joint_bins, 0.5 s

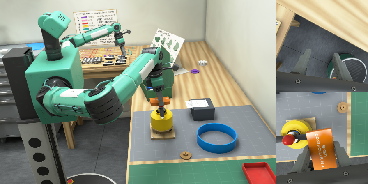R joints 116 52 -99 114 -78 91 -118, 528 -238 240, 13 -1 -99, -1 -100 0, 49. L joints 100 103 -88 91 96 -91 0, 395 723 159, 20 -10 -97, 20 -97 14, 47. Torso joints 603. Base. Camera 383 -1294 809, 4 90 -44, 99 -8 -7

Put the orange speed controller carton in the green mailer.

128 130 128 128 128 128 126 103 128 128 129 130 127 127 130 109 128 108 230 145
